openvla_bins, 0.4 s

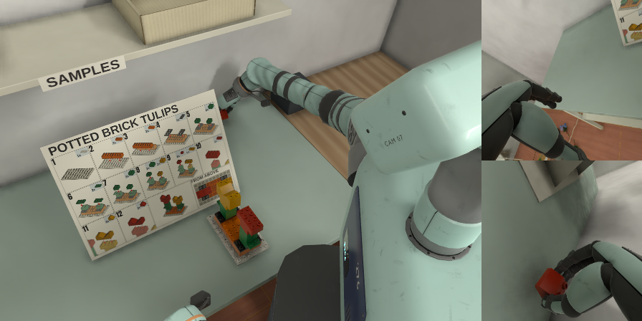R -62 -155 1241, -21 34 92, -89 32 -32, 26, tips 13 19 104, 20 58 105, 5 57 106. L -165 309 585, -4 66 75, 99 14 -8, 81, tips 13 10 103, 18 -89 104, 3 -90 105. Base. Camera 1630, 4 -66 -75

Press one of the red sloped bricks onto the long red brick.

159 156 84 128 128 128 35 128 128 128 128 128 128 128 128 128 128 128 128 128 128 128 255 128 128 128 128 128 128 128 128 128 128 128 128
